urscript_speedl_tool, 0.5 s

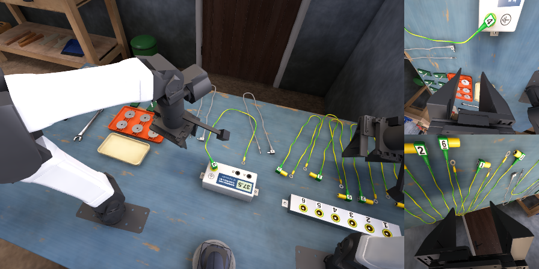R 437 493 309, -18 84 51, -97 -23 3, 75. L -32 483 357, -3 96 27, -52 22 -83, 43. Camera 607, 1 79 62, 100 -1 0

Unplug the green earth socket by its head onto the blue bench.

speedl(in_tool([0.000, 0.000, 0.000, 0.00, 0.00, 0.00]), a=5) # right
rq_move(0) # right
speedl(in_tool([0.121, 0.016, -0.012, 0.00, -0.24, 0.66]), a=5) # left
rq_move(109) # left
